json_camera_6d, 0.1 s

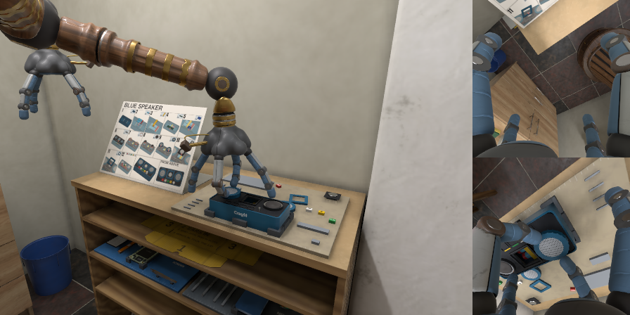R -18 90 742, 7 96 27, 30 -27 91, 49, tips 0 -34 166, 115 0 177, 0 35 166, -116 0 177. L -569 -154 867, -1 96 29, 95 10 -29, 195, tips 0 110 179, 110 0 179, 0 -110 179, -110 0 179. Camera 373, 1 -96 -29
{"right": {"position": [-0.018, 0.090, 0.742], "rotation": [-0.952, -0.017, 0.307, 0.299, -0.275, 0.914], "gripper": 0.049, "thumb": [0.000, -0.034, 0.166], "index": [0.115, 0.000, 0.177], "middle": [0.000, 0.035, 0.166], "ring": [-0.116, 0.000, 0.177]}, "left": {"position": [-0.569, -0.154, 0.867], "rotation": [0.302, -0.275, 0.913, 0.953, 0.095, -0.286], "gripper": 0.195, "thumb": [0.000, 0.110, 0.179], "index": [0.110, 0.000, 0.179], "middle": [0.000, -0.110, 0.179], "ring": [-0.110, 0.000, 0.179]}}

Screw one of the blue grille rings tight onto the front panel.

{"right": {"position": [-0.018, 0.091, 0.742], "rotation": [-0.793, -0.081, 0.604, 0.604, -0.229, 0.763], "gripper": 0.034, "thumb": [0.000, -0.028, 0.162], "index": [0.115, 0.000, 0.177], "middle": [-0.001, 0.022, 0.159], "ring": [-0.116, 0.000, 0.177]}, "left": {"position": [-0.569, -0.154, 0.867], "rotation": [0.302, -0.274, 0.913, 0.953, 0.096, -0.286], "gripper": 0.195, "thumb": [0.000, 0.110, 0.179], "index": [0.110, 0.000, 0.179], "middle": [0.000, -0.110, 0.179], "ring": [-0.110, 0.000, 0.179]}}
